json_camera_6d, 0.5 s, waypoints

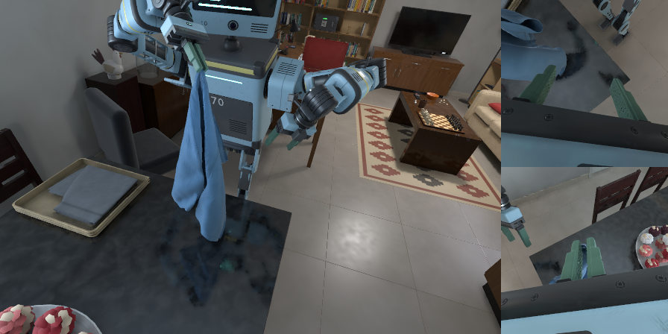R -127 -257 663, 42 90 -9, -60 20 -77, 9. L 98 -78 873, -48 50 72, 87 13 48, 80. Base. Camera 1610, 10 -79 -60
{"right": {"position": [-0.127, -0.257, 0.663], "rotation": [0.680, -0.379, -0.627, -0.603, 0.197, -0.773], "gripper": 0.009}, "left": {"position": [0.098, -0.078, 0.873], "rotation": [-0.149, -0.854, 0.499, 0.867, 0.131, 0.481], "gripper": 0.080}, "base": [0.000, 0.000, 0.000]}

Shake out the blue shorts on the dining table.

{"right": {"position": [-0.133, -0.261, 0.656], "rotation": [0.636, -0.331, -0.698, -0.701, 0.132, -0.701], "gripper": 0.005}, "left": {"position": [0.089, -0.065, 0.873], "rotation": [-0.272, -0.915, 0.299, 0.726, 0.009, 0.688], "gripper": 0.080}, "base": [0.000, 0.000, 0.000]}
